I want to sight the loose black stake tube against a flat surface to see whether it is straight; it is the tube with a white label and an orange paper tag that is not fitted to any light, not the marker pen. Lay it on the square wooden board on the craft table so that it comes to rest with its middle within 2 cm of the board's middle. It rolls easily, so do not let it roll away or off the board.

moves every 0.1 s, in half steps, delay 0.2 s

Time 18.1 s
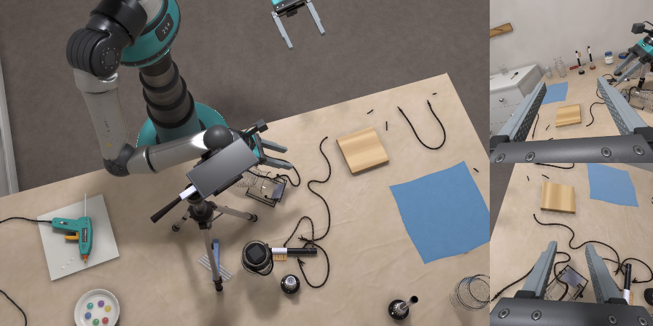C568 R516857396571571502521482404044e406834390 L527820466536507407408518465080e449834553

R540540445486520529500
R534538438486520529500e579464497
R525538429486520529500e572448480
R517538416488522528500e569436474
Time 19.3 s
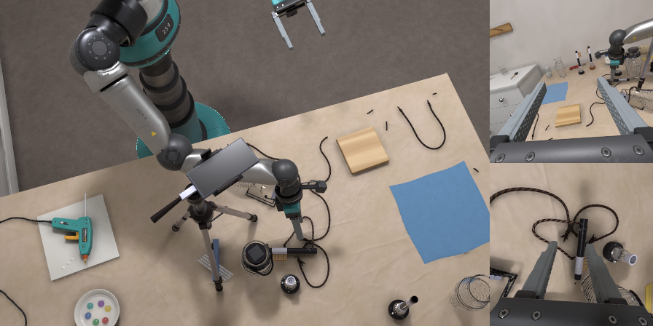C568 R521879353519592465498465407044e445812385 L527820466536506407408518465080e449834553

hold
hold
R494508489500500500494
R488518478
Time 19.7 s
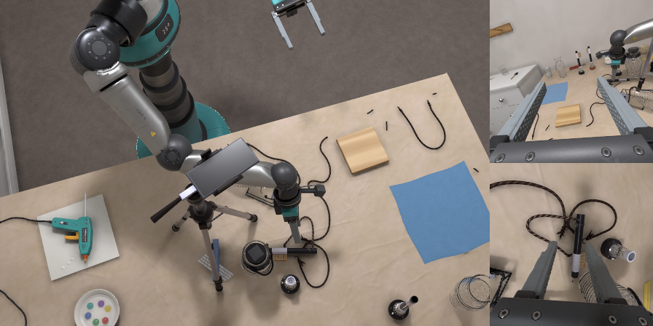C568 R520880352518592464498464407044e445812385 L527820466536506407408518465080e449834553

R485528470502498500500
R487534472
R490536477
R493534483500498500492
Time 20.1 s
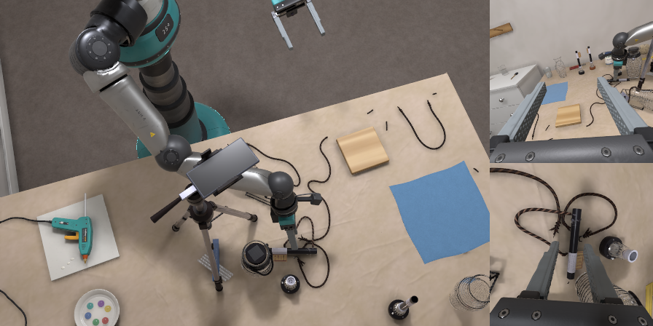C568 R518884347518592465498465406038e444812385 L527820466536506407408518465080e449834553

R496526487
R499520492500500500496
R501512494
R502506498
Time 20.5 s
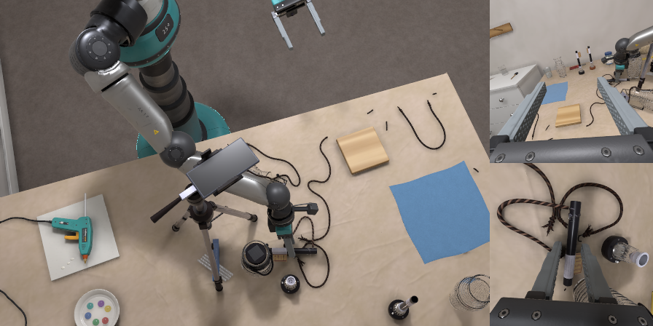C568 R516891343518592466499465406026e447813387 L527820465536506407408518465080e449834553

R500502498
hold
hold
R500502498500500500492
hold
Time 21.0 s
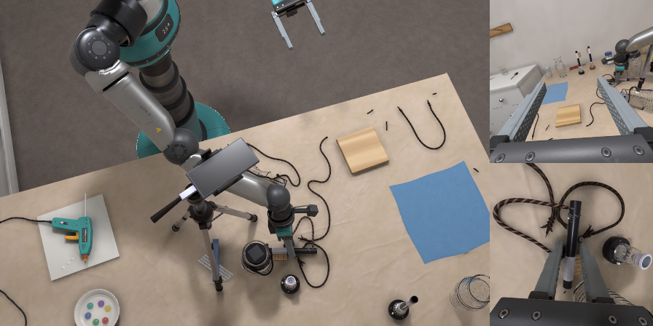C568 R517892343518592466499465406026e448812389 L527820466536506407408518465080e449834553

R502500500500500500492
hold
R500500502500500500493
hold
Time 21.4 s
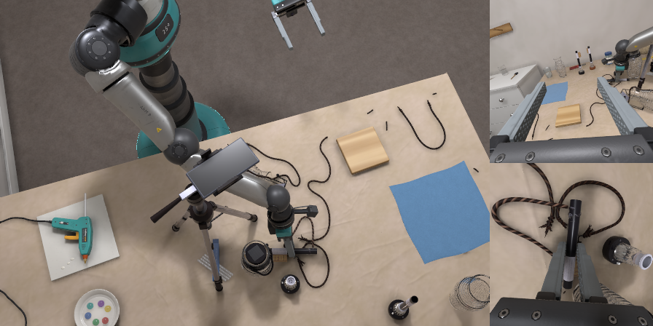C568 R516893343518592466499465406016e449812389 L527820466536506407408518465080e449834553

R498500500500500500493
hold
hold
R503484504 L500500500500500500462
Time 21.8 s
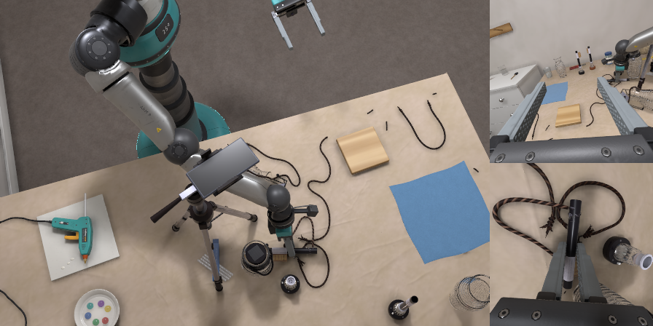C568 R516893343518592466499465406016e448812389 L527820466536506407408518465080e449834553

R506468509 L502502498
R512458524500496500500 L506506489504502501500
R521454539500490498500 L515512479511506504500
R531460550500480498500 L521518470515508506500
